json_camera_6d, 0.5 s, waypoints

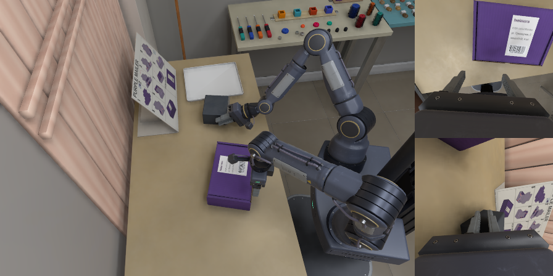R 56 -75 1368, -85 29 43, -52 -50 -69, 16. L 170 149 1041, 5 56 83, 18 -82 55, 85. Base. Camera 1928, -5 -57 -82
{"right": {"position": [0.056, -0.075, 1.368], "rotation": [-0.013, 0.816, -0.578, -0.519, -0.499, -0.694], "gripper": 0.016}, "left": {"position": [0.170, 0.149, 1.041], "rotation": [-0.983, -0.119, 0.138, 0.176, -0.818, 0.547], "gripper": 0.085}, "base": [0.000, 0.000, 0.000]}

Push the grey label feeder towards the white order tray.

{"right": {"position": [0.064, -0.094, 1.381], "rotation": [0.115, 0.810, -0.575, -0.515, -0.447, -0.732], "gripper": 0.016}, "left": {"position": [0.183, 0.179, 0.994], "rotation": [-0.983, -0.119, 0.140, 0.177, -0.813, 0.555], "gripper": 0.100}, "base": [0.000, 0.000, -0.001]}
